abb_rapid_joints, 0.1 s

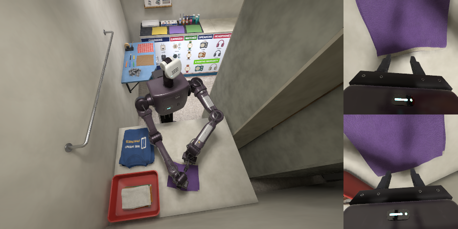R joints 38 -1 -6 62 -17 -93 -111, 653 -170 80, 13 -5 -99, 72 69 6, 54. L joints 80 6 -97 70 -73 -12 107, 528 -31 79, 13 -5 -99, -72 -69 -6, 54. Torso joints 770. Base. Camera 671 -229 1212, -48 19 -85, 40 92 -2
T_ROB_R: MoveAbsJ [38.1,-1.2,-6.0,62.2,-17.0,-93.2,-110.8], vmax, fine, tool0;
T_ROB_R: g_MoveTo 54.1;
T_ROB_L: MoveAbsJ [80.4,6.1,-97.1,70.5,-73.0,-12.0,106.6], vmax, fine, tool0;
T_ROB_L: g_MoveTo 53.9;
Set_torso [770.4];
Set_base [0.0,0.0,0.0];

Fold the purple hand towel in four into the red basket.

T_ROB_R: MoveAbsJ [41.1,-1.0,-7.7,56.7,-18.9,-90.5,-113.4], vmax, fine, tool0;
T_ROB_L: MoveAbsJ [78.9,5.0,-96.0,68.9,-73.1,-12.6,111.4], vmax, fine, tool0;
Set_base [-0.1,0.0,0.0];
